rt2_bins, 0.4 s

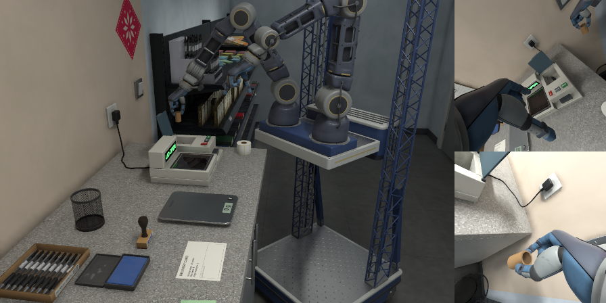R 586 -437 1027, 0 0 -100, 98 -18 0, 14, tips 12 19 104, 13 53 105, 5 38 53, -9 36 47. L 550 -29 1198, 0 0 -100, -87 48 0, 55, tips 13 8 104, 13 -83 106, 5 -36 62, -9 -34 55. Camera 1392 1084 1522, -54 -75 -37, -81 58 -1

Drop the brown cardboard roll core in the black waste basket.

0 103 73 83 128 128 117 255 128 128 128 128 128 128 128 128 128 128 128 128 106 112 109 129 127 73 81 128 128 128 128 128 128 128 128 128 128 128 128
